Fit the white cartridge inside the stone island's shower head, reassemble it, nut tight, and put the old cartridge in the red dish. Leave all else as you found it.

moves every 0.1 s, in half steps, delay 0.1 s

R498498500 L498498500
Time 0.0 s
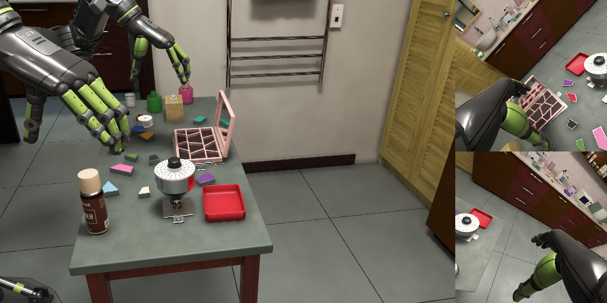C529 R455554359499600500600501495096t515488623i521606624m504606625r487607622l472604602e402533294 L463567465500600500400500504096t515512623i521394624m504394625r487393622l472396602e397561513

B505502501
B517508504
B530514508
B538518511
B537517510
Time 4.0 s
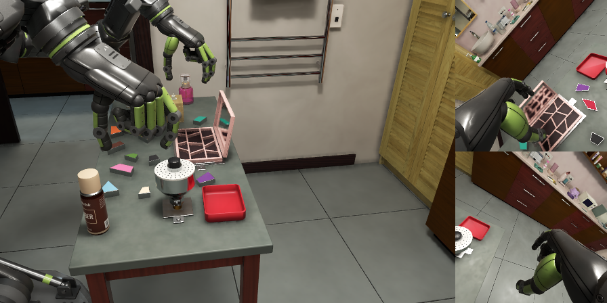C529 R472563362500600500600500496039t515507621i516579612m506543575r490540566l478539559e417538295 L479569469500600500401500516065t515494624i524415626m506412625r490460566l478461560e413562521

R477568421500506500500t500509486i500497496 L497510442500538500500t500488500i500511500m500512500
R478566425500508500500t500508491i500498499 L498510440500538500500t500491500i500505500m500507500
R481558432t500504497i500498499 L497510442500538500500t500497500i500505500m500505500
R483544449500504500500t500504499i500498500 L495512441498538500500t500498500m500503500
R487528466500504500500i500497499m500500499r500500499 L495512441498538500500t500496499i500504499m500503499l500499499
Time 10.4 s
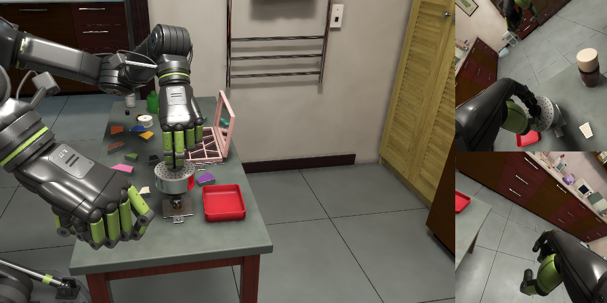C529 R466581341500600501599500489023t516521606i517574608m506543574r490540566l478540559e397546281 L478590411500600500473500596021t516471624i524436626m506435626r490460566l479461560e432574488

L499500504500478500500t499496500i500499500
L498500501500466500500t500499500i500503500m500501500
L498498501500448500500t501490497i499509498m500506498r500500498l500500498
L498498501500426500500t502485495i498512497m499508497r500500497
L500498502500410500500t503482494i498512496m499509496l501500497
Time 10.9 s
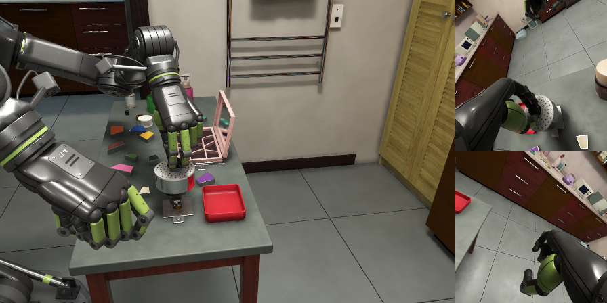C529 R466581341500600500599500489023t516521606i517574608m506543574r490540566l478540559e398546281 L478590412500600500443500582017t514468624i524437626m506435625r490460565l479461559e431576489

L500498502500402500500t503480492i497514495m499510496r500500497
L500496502500400500500t504477491i497515495m500511496r500500497l501500497
L501496502500400500500t504474489i497517494m500512495r500500497
L501496502500402500500t504471487i497519492m500513494r500500497l500500498e522490433
L500496502500410500500t504470487i497518493r500500497l500500498e527464445
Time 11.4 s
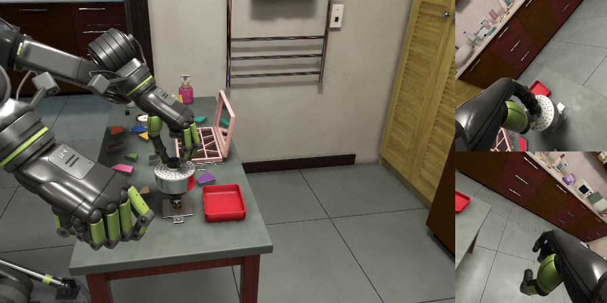C529 R466581341500600501599500489023t516521606i517574608m506543574r490540566l478540559e398546281 L478590411499600499400499497015t515468624i525438626m506437624r491460560l479461555e434577477

L500496502502418500500i496518493m500512495l500500498e538412468
L499498504502430500500t505470486r499499498l500499498e539380482
L501498506500440500500e527394480
L501498506500460500500e514430485
Lm499511495r500499499l500499499
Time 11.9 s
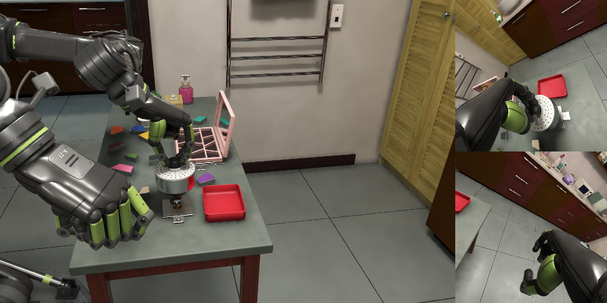C529 R466581341500600501599500489023t516521606i517574608m506543574r490540566l478540559e398546281 L478590411500600500417500444015t515468624i524438625m506438624r490460557l479460552e441557471

hold
hold
L501498504t504472488i497516494m500509496r500499499
L503498505t501487496i499507498m500504499e501486504
L505498505500504500500t500501500i500499500m500499500r500501500e501484504
